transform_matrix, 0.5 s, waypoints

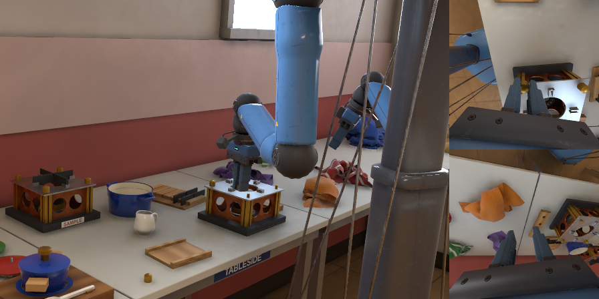R 417 -211 228, 32 28 -91, -67 74 0, 34. L 323 178 144, 0 1 -100, 99 12 0, 17. Base. Camera -1047 978 613, 86 -46 -23, -46 -89 7
right matrix: -0.675 -0.667 0.316 0.417 -0.606 0.745 0.279 -0.211 -0.421 -0.003 -0.907 0.228; gripper: 0.034
left matrix: -0.118 0.993 0.004 0.323 0.993 0.118 0.007 0.178 0.006 0.005 -1.000 0.144; gripper: 0.017
base: 0.000 0.000 0.000

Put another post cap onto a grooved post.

right matrix: -0.674 -0.669 0.314 0.417 -0.607 0.744 0.280 -0.211 -0.421 -0.001 -0.907 0.228
left matrix: -0.119 0.993 0.002 0.324 0.993 0.119 -0.002 0.152 -0.002 0.002 -1.000 0.139; gripper: 0.000
